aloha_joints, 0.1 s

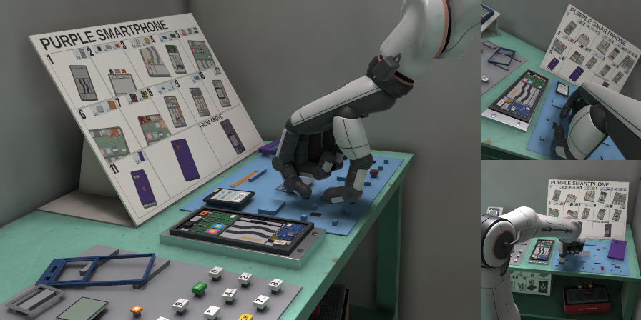R joints 18 -6 125 22 31 -39, 568 -81 782, 4 13 -99, 99 -13 3, 8, tips 24 46 155, 25 87 157, 9 62 105, -14 57 94, -31 56 85. Torso joints 254. Base. Camera 281 654 1098, 47 -83 -30, -88 -47 -5
[0.316, -0.103, 2.183, 0.379, 0.534, -0.673, 0.06, 0.024, 0.046, 0.155, 0.025, 0.087, 0.157, 0.009, 0.062, 0.105, -0.014, 0.057, 0.094, -0.031, 0.056, 0.085, 0.254, 0.000, 0.000, 0.000]

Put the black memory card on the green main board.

[0.305, -0.088, 2.205, 0.421, 0.490, -0.688, 0.06, 0.024, 0.046, 0.155, 0.025, 0.087, 0.157, 0.009, 0.062, 0.105, -0.014, 0.058, 0.094, -0.030, 0.056, 0.085, 0.254, 0.000, 0.000, 0.000]
